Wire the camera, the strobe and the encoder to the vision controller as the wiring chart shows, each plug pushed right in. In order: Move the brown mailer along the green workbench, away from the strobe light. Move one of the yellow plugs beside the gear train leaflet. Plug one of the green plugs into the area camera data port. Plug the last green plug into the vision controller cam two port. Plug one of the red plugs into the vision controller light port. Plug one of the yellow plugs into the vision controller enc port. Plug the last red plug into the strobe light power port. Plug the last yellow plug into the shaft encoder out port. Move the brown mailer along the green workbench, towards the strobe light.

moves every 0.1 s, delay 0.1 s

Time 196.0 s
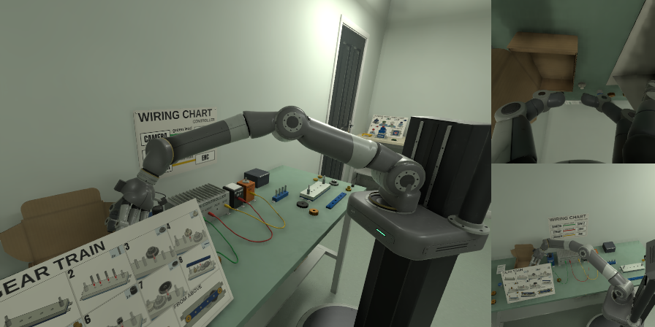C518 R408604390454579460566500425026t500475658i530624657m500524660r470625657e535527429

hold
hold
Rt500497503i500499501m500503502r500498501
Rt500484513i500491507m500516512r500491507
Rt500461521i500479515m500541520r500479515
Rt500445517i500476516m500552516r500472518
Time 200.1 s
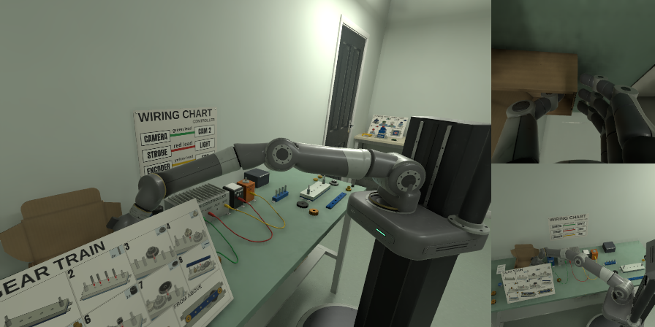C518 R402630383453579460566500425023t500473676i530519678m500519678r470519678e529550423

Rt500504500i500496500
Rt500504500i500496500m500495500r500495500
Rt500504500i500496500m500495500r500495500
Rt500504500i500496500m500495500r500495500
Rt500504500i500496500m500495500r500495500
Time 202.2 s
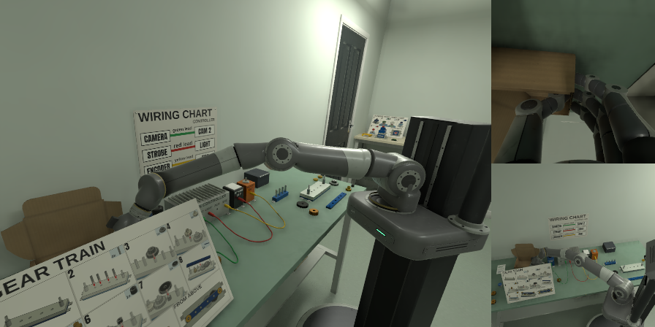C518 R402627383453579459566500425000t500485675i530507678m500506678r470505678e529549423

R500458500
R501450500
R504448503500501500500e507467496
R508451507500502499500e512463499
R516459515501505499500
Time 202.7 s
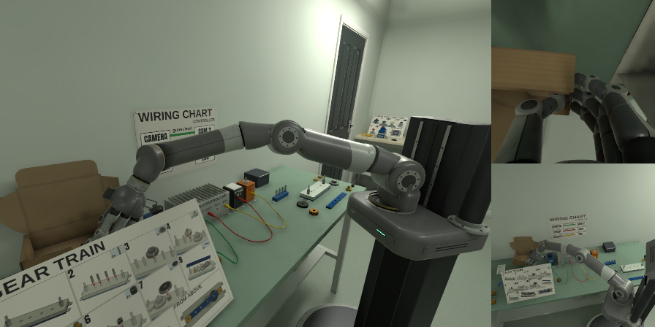C518 R403602385453579460564500423000t500485675i530507678m500506678r470505678e533532423

R523469523501507499500
R530478530501509499500
R534485533501510498500
R537489534501511498500
R538490534501511499500
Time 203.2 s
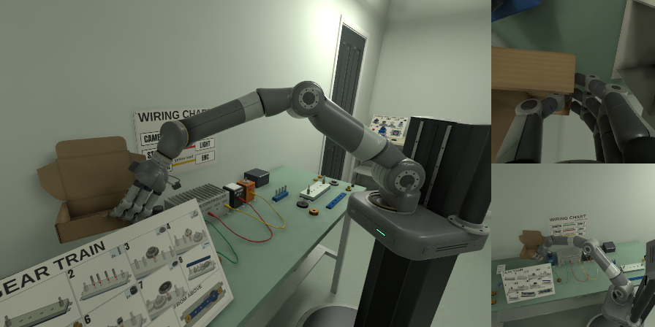C518 R419590401448580470550500413000t500485675i530507678m500506678r470505678e549503430

R540492531501511499500
R543494528501512499500
R545496524500512499500
R547497521500512499500
R549500518501511500500
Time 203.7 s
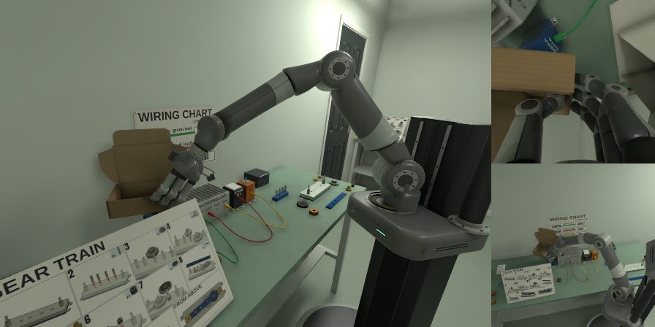C518 R443587417443580483529500404000t500485675i530507678m500506678r470505678e569484432

R550501514501511500500
R550501512500511500500
R548502512500511501500
R541502511500510501500
R533502508500507501500
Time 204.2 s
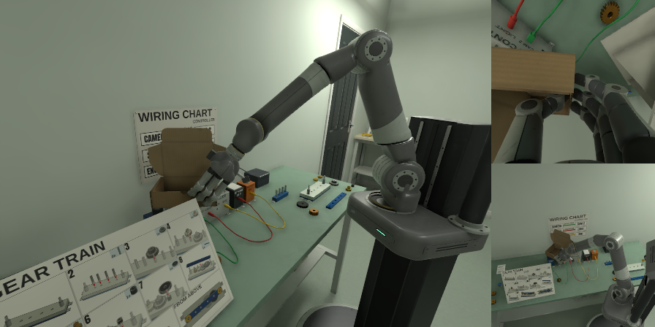C518 R469588425438579495509500400000t500485675i530507678m500506678r470505678e590473427

R519502504500504500500
R506501502
hold
hold
hold
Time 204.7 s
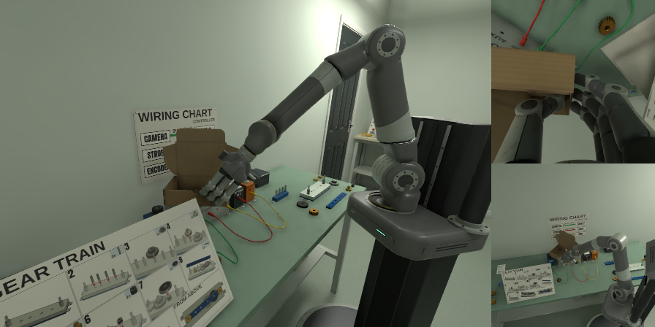C518 R474588426438579497505500400000t500485675i530507678m500506678r470505678e593471426

hold
B498500500
B490500500
B478500500
B467500500
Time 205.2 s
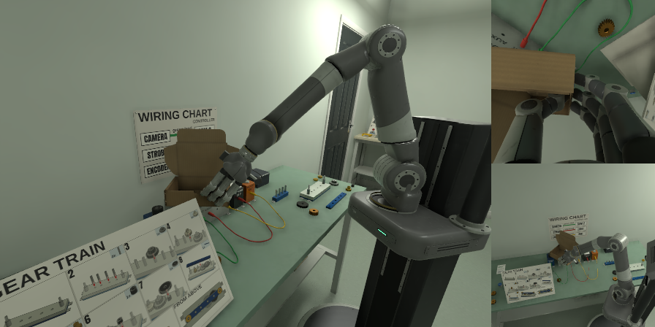C518 R478589427439579497505500400000t500485675i530507678m500506678r470505678e598471427

B457500500
B448500500
B441500500
B438500500
B436500500
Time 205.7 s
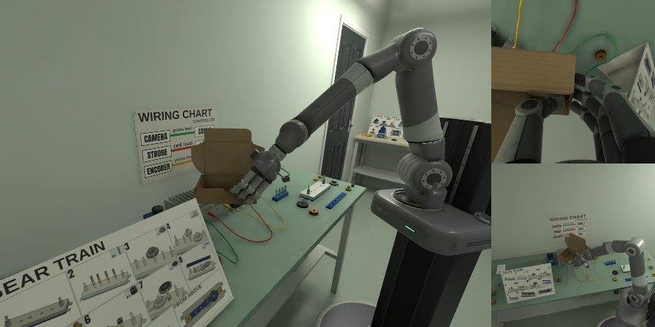C518 R507588433438579497505500400000t500485675i530507678m500506678r470505678e626471434

B437500500
B440500500
B445500501
B453500501
B462500500
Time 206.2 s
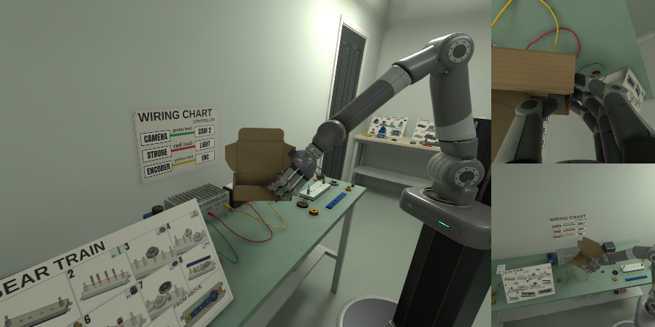C518 R538588440438578496505500400000t500485675i530507678m500506678r470505678e657471441

B473500500
B485500500
hold
hold
hold
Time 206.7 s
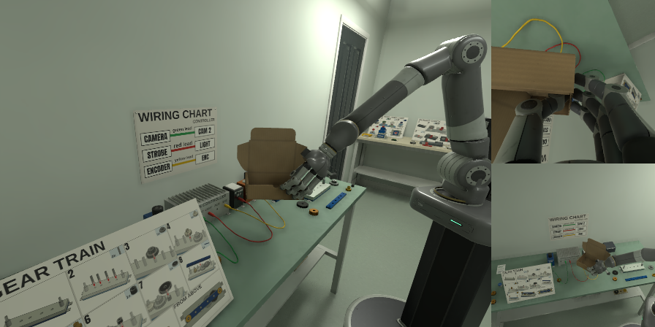C518 R544588442438579497505500400000t500485675i530507678m500506678r470505678e664471443

hold
R507503499500503500500
R512508497500505499500
R514509495500506499500
R514508496500507499500
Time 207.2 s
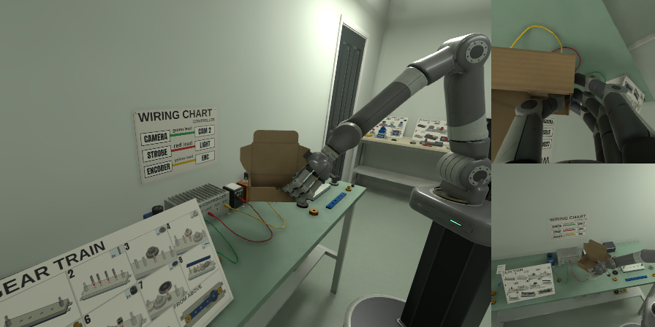C518 R549591441439579500499499400000t500485675i530507678m500506678r470505678e665471438

R513507497501506499500
R512507497501505499500
R512508498500506499500
R512508498500506500500
R512508497501506500500
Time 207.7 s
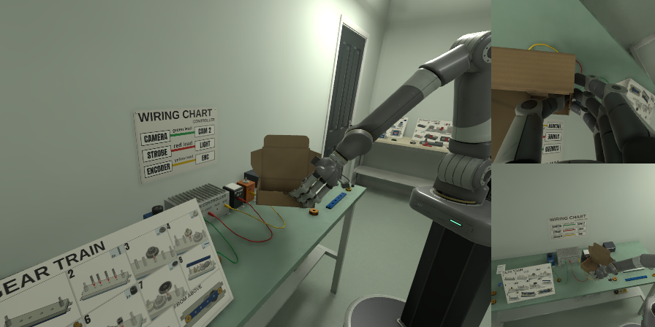C518 R556595439440580506488499401000t500485675i530507678m500506678r470505678e667470429

R513508497501506499500
R513509497500506499500
R513509497500507500500
R514509497501507500500
R515509495501506500500
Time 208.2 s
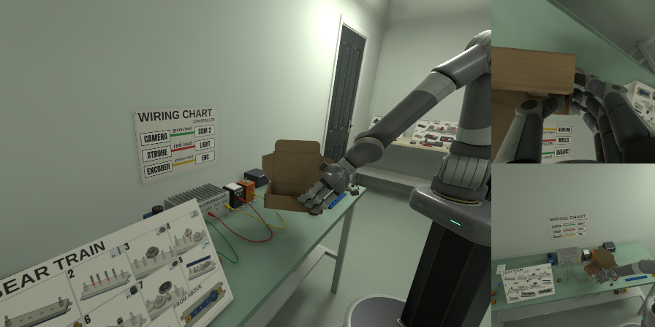C518 R563600438442580514476499403000t500485675i530507678m500506678r470505678e670472417

R518511495501508500500
R521514496501510500500
R524516493501511500500
R528519492501513501500
R530523492502515502500
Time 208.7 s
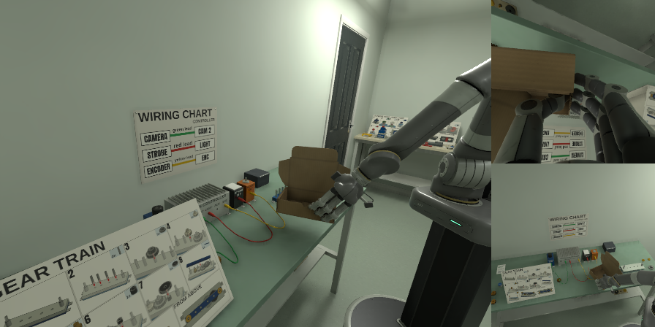C518 R576608435445580525458499409000t500485675i530507678m500506678r470505678e675478397

R526528494502512502500
R518531496501508501500
R509532499
R503529500500501499500
R501525499
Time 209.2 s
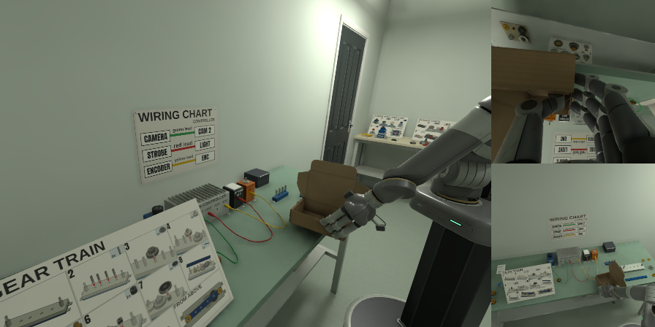C518 R584623433448578533446500416000t500485675i530507678m500506678r470505678e672488382

R499520500
R492512503500497500500
R486505506500494500500
R482501508500493499500
R480500509499492499500
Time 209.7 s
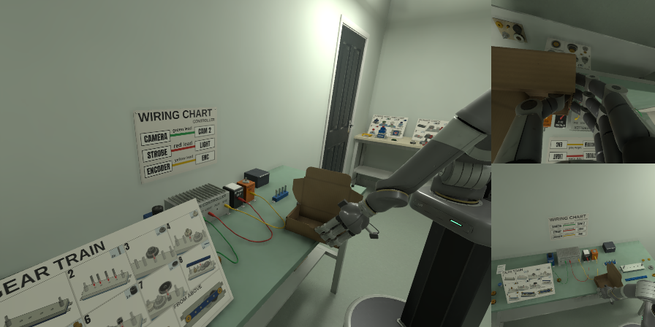C518 R579630435446578530452501412000t500485675i530507678m500506678r470505678e658491386

R479500508499492500500
R480500507500492500500
R481500506500492500500
R481500506500492500500
R480500507499492500500
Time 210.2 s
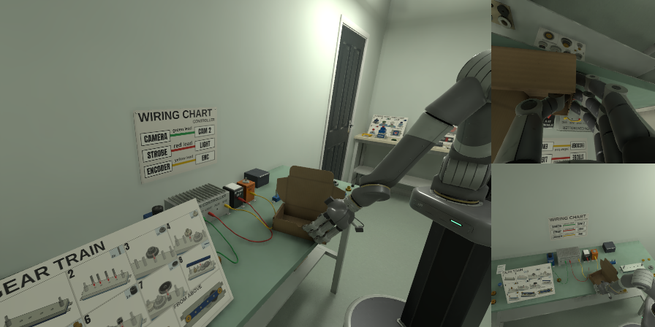C518 R568630438442578522465501406000t500485675i530507678m500506678r470505678e647489399

R482500506499491500500
R483500505500492500500
R485500505500493500500i500490495r500492496
R490500503
R497500501500498500500
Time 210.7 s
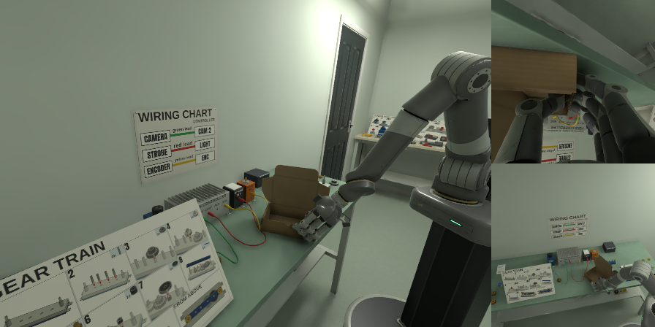C518 R559630441440579514477500403000t500485675i530507678m500506678r470505678e641488409

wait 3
Rt500514494i500492496m500492496r500494497
Rt500505498i500497499m500497499r500498499
Rt500499500i500501500m500501500r500501500
Rt500498500i500502500m500502500r500502500
Rt500497500i500503500m500503500r500503500
Rt500496500i500504500m500504500r500504500
Rt500486500i500514500m500515500r500514500
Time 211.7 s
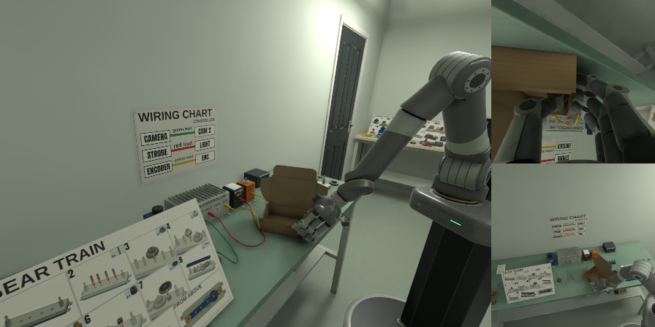C518 R559630441440579514478500402003t500482675i530510678m500509678r470507678e641488409

Rt500480500i500520500m500523500r500517500
Rt500483500i500520500r500522500
Rt500491500m500514500r500516500
hold
hold
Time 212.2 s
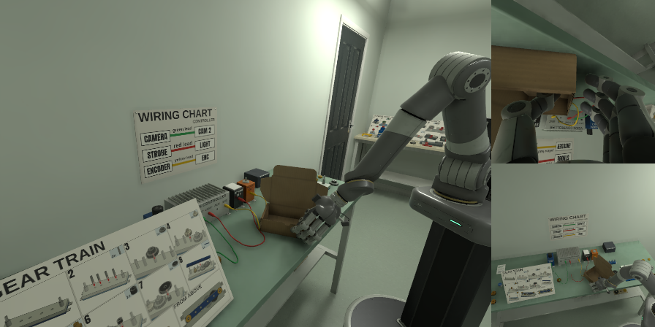C518 R559630441440579514478500402043t500464676i530531678m500531678r470529678e641488409

hold
hold
R502489500499500500500
R505477499
R507469499
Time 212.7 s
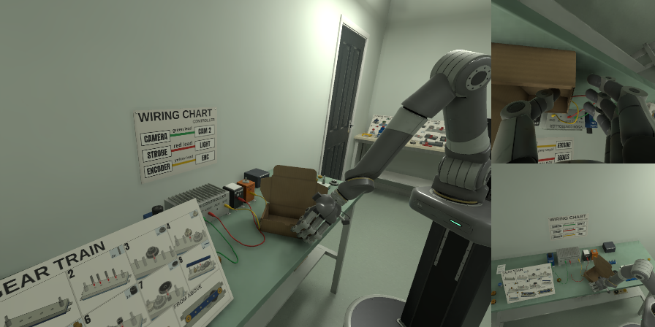C518 R560625440440579513478499402046t500464676i530533678m500534678r470533678e645484412

R507465497
R504460494
R503457493
R502460493
R500465493
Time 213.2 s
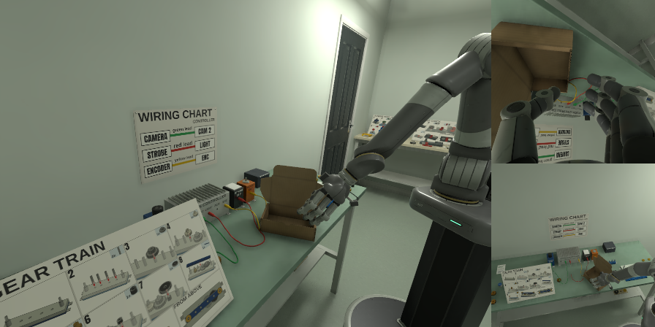C518 R563604437440579513479499402046t500464676i530533678m500534678r470533678e666473416

R499468493
R499470493
R499473494
R499484497
R499495499
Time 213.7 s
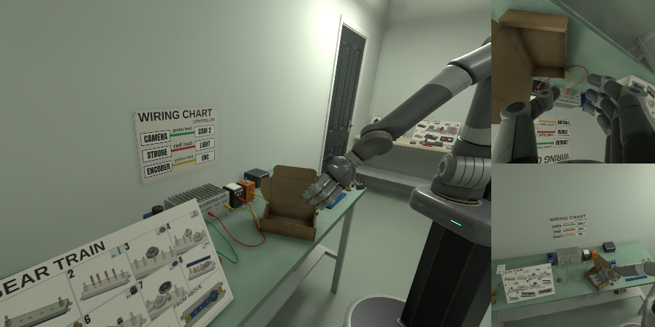C518 R563589434440579513478499402046t500464676i530533678m500534678r470533678e677470417

hold
hold
hold
hold
hold
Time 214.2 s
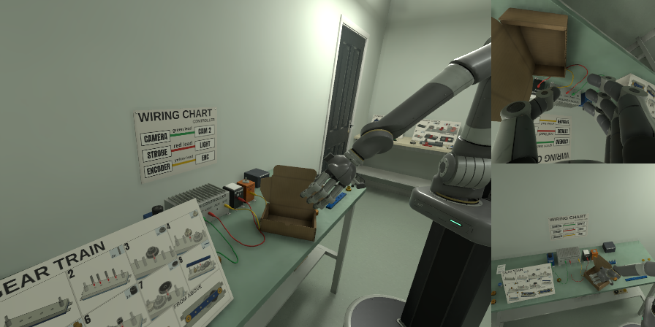C518 R563589434440579513478500402046t500464676i530533678m500534678r470533678e678470417

hold
hold
hold
hold
hold
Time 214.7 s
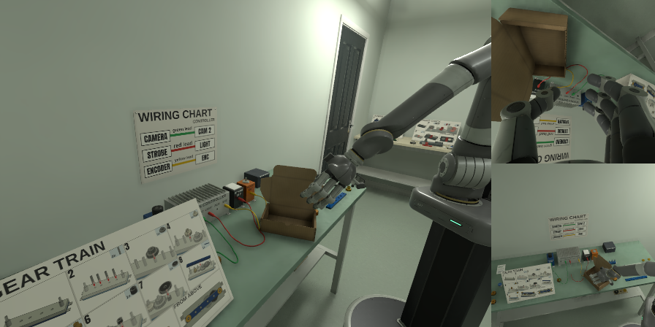C518 R563589434440579513478500402046t500464676i530533678m500534678r470533678e678470417

done
